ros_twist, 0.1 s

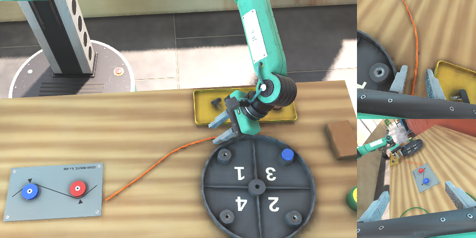R 667 -150 276, 1 92 -39, 96 -12 -27, 110. L 512 600 33, 13 -61 -78, -98 -21 0, 36. Camera 966 515 942, -48 -1 -88, -1 100 -1

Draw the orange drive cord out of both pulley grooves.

right_twist: {linear: {x: -0.001, y: 0.002, z: 0.000}, angular: {x: 0.00, y: 0.00, z: 0.00}}
right_gripper: {position: 0.110}
left_twist: {linear: {x: -0.020, y: 0.055, z: 0.191}, angular: {x: 0.00, y: 0.00, z: 0.00}}
left_gripper: {position: 0.036}
